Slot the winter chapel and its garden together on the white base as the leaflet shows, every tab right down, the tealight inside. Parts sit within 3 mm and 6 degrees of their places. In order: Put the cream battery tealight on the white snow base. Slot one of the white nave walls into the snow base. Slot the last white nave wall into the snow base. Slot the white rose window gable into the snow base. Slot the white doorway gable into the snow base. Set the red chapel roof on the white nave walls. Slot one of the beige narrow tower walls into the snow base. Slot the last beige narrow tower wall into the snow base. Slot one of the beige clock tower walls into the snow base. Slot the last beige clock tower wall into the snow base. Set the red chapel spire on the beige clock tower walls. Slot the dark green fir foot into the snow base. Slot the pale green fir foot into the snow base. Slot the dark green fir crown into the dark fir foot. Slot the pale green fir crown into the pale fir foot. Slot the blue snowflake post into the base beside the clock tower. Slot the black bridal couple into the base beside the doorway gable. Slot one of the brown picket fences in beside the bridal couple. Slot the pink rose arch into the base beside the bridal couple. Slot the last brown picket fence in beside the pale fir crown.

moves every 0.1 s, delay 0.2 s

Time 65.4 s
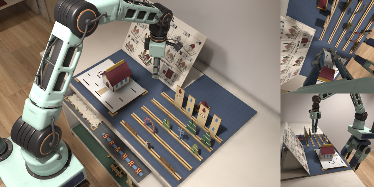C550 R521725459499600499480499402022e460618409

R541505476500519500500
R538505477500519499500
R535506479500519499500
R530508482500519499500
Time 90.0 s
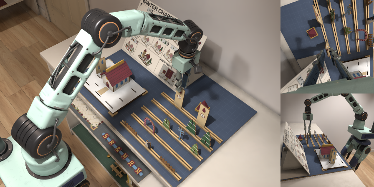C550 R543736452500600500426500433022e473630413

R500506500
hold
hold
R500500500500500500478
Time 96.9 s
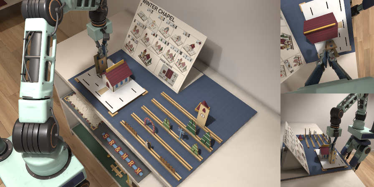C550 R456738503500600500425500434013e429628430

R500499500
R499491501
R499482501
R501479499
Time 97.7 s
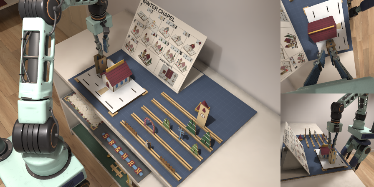C550 R458728501500600500425500434022e429623426

R535491476
R540494474
R544495472
R545496470
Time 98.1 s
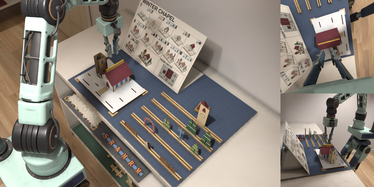C550 R473724491500600500425500434022e435619420

R545497469500500499500
R545498469
R545498470
R545499470
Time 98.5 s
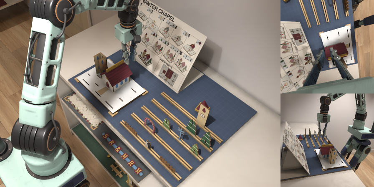C550 R493723478501600501425501434022e443616415

R545500469
R545501469
R545502469
R545503469
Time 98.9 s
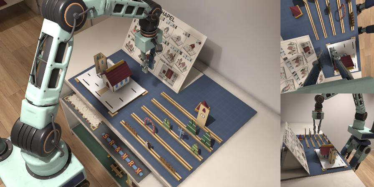C550 R513723464501600500425501434022e452617412

R545504469
R545504469
R544504470
R544505469
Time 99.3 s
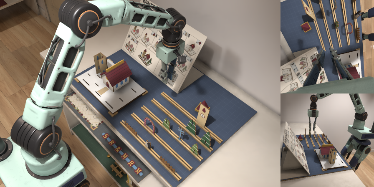C550 R533724450500600500425500433022e463620409

R543507470
R542508470
R538508472
R533508475
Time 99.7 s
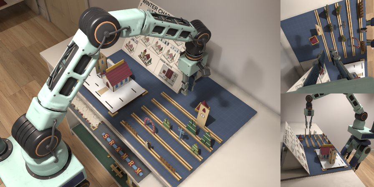C550 R552727437500600500425500433022e476626406

R527508479500500500500
R520508485
R512507490
R505504495
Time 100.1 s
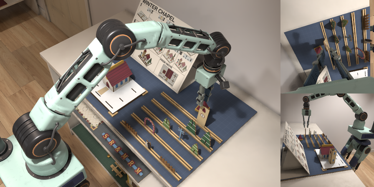C550 R564730428500600500425500433022e485633402

hold
R500500500
hold
R500501500
R500505500
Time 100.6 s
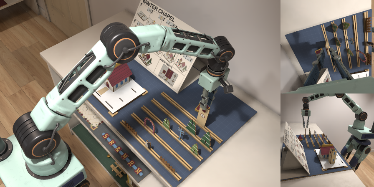C550 R565731426500600500425500433022e486634402

R500511500499500501500
R500514500
R500514500
R499511499
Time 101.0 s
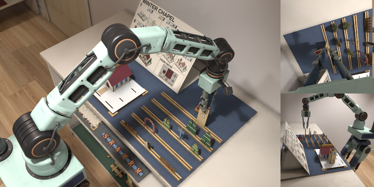C550 R565735426499600499425499433022e487636403

R499507499
R500503500
hold
R500500500500500500478
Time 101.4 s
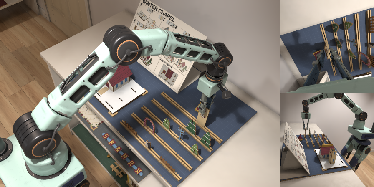C550 R565739426499600499425499433022e487637403

hold
hold
hold
hold
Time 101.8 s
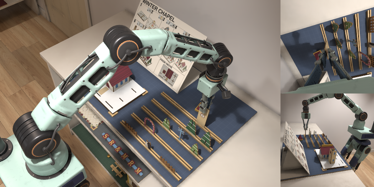C550 R565739426499600499425499433004e487637403

hold
R500498500
R501491500
R501483500
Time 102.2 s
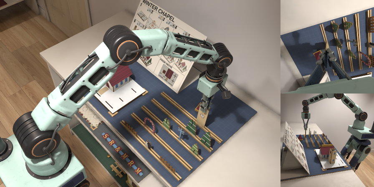C550 R565739426499600499425499433003e487637403

R498478500
R493479501500501500500
R483481504
R474484507500501500500
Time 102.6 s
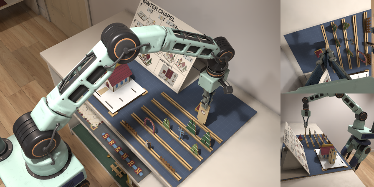C550 R564730426500600499425499434003e485633402

R464486510
R458489512500502501500
R452492513
R449494512499502501500
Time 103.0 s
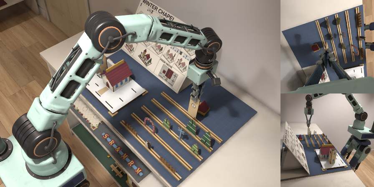C550 R549724431500600500424500435003e473622402

R447495513499502500500
R448497514500502500500
R448499514500502501500
R448499514500502501500
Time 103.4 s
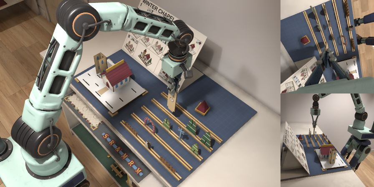C550 R526722436501600500422500438003e457612400

R447500514500502501500
R447501515500502501500
R448501516
R449501518500501501500
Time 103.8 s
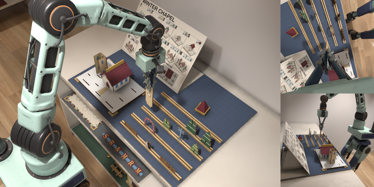C550 R503722443500600500420500440003e445606397

R450502519500502500500
R450502521
R450503523500501501500
R451503525
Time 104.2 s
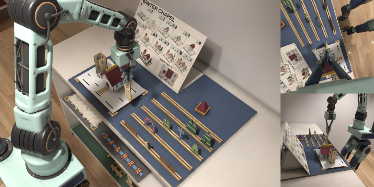C550 R481723451501600500419501442003e436603395

R454503528
R456504531
R458505534
R461505537
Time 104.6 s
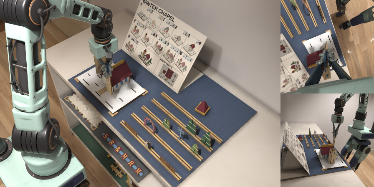C550 R460725463500600499418500443003e430604399

R465505539501498500500
R470506539
R479507537501497500500
R489508534500496501500
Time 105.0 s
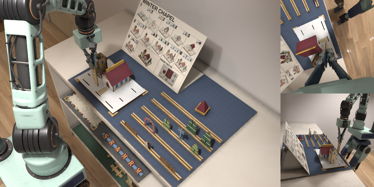C550 R445727480501600499419500441003e425610409

R500508529501496501500
R509508524501496500500
R513507515501496500500
R513505508501496500500
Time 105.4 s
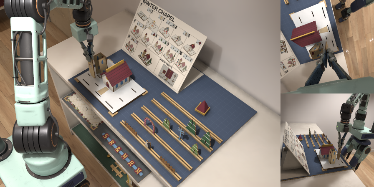C550 R444730493500600499423500436003e425617420

R508504503
R502503501
R500502500
hold
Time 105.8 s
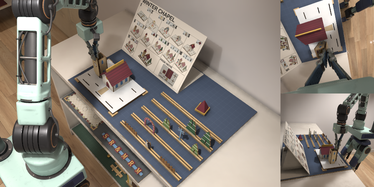C550 R447732495500600500425500434003e427619422

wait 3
R501501500
R502502501
R502502502
R502502502
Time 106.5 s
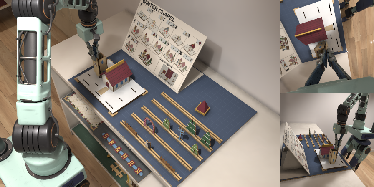C550 R448733495500600500425500434003e427619422

R501503501
R500505500
R500506500
R500505500
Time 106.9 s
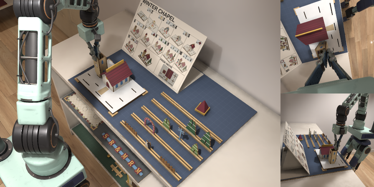C550 R448734496500600500425500434003e428620423

R500505500
R500505500
R500506500
R500506500
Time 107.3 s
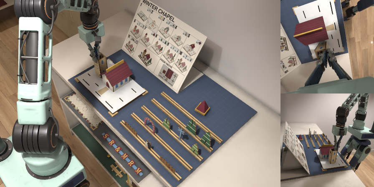C550 R448736496500600500425500434003e428621424

R500505500
R499505500
R500500500
hold
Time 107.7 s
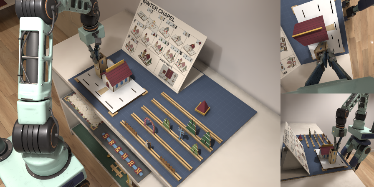C550 R448738496500600500425500434003e428622425

hold
hold
hold
hold
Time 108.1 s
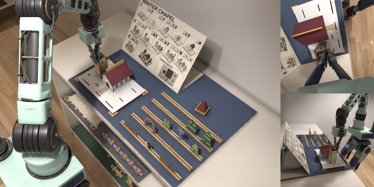C550 R448738496500600500425500434003e428622424

R500500500500500500510
R500500500500500500509
hold
hold
R499499500
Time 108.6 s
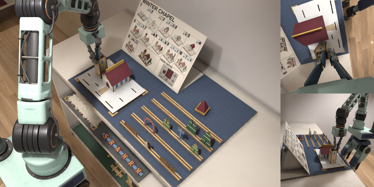C550 R448738496500600500425500434015e428622424

R499492500
R499483500
R501478500500498500500
R505479498500495500500
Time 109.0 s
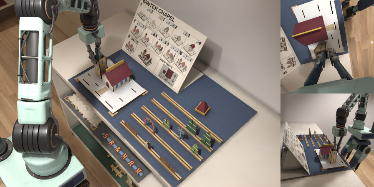C550 R448736496500600500425500434015e427620423

R513483495500492500500
R522487491499488500500
R531492487499485500500
R538495484500483500500
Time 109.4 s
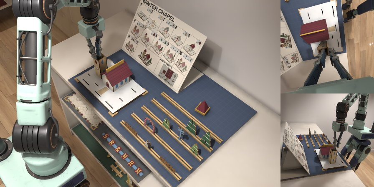C550 R452727494500600500432500427015e430617419

R543498482500482501500
R547500481500481500500
R550503480500481500500
R549504480500481500540
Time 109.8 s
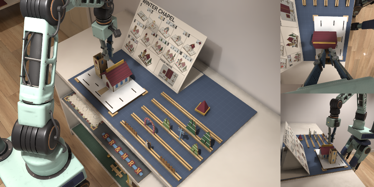C550 R469725487500600500454500411015e440615415

R550505480500481500540
R550507479499481500540
R550508479499481499540
R550508480500481499538
